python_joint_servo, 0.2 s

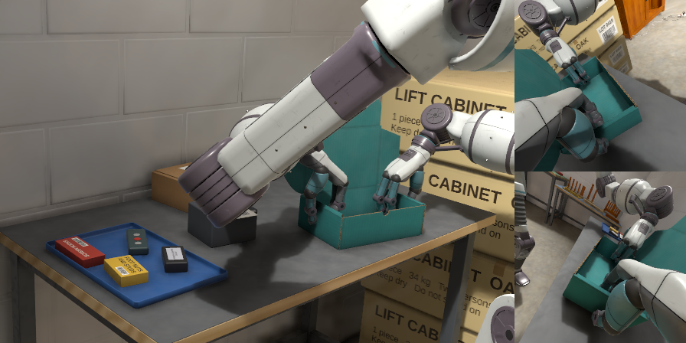R joints 44 27 -41 81 78 -82 -73, 630 -87 33, -1 4 -100, -22 98 4, 21, tips 21 37 152, 30 78 154, 5 79 154. L joints 38 37 -41 99 62 -76 -39, 586 146 45, -4 17 -99, -24 96 17, 16, tips 22 -40 151, 30 -76 153, 6 -78 153. Torso joints 556. Base. Camera -783 747 571, 92 -29 -27, -29 -96 6
right.servo_j([0.774, 0.467, -0.708, 1.416, 1.365, -1.438, -1.276])
right.gripper.move(0.021)
right.move_thumb(0.021, 0.037, 0.152)
right.move_index(0.030, 0.078, 0.154)
right.move_middle(0.005, 0.079, 0.154)
left.servo_j([0.663, 0.640, -0.714, 1.734, 1.087, -1.324, -0.672])
left.gripper.move(0.016)
left.move_thumb(0.022, -0.040, 0.151)
left.move_index(0.030, -0.076, 0.153)
left.move_middle(0.006, -0.078, 0.153)
torso.move(0.556)
base.move(0.000, 0.000, 0.000)

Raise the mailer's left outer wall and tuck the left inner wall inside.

right.servo_j([0.778, 0.467, -0.706, 1.416, 1.365, -1.440, -1.276])
right.gripper.move(0.038)
right.move_thumb(0.021, 0.028, 0.153)
right.move_index(0.030, 0.086, 0.155)
right.move_middle(0.005, 0.086, 0.155)
left.servo_j([0.640, 0.646, -0.696, 1.731, 1.108, -1.284, -0.703])
left.gripper.move(0.000)
left.move_thumb(0.024, -0.061, 0.145)
left.move_index(0.029, -0.064, 0.149)
left.move_middle(0.006, -0.072, 0.151)
